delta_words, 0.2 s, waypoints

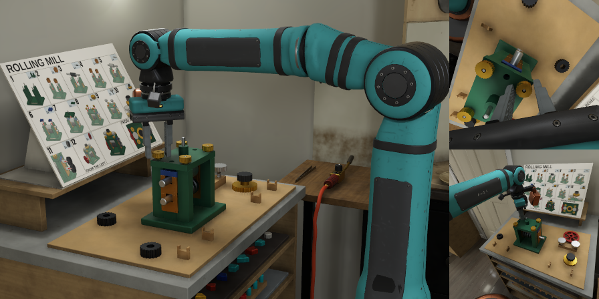R -147 401 1440, 0 100 0, -96 1 -28, 33. Camera 576, 0 27 96, 100 0 0

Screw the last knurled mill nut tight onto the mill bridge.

R up 1 away 1 ccw 33
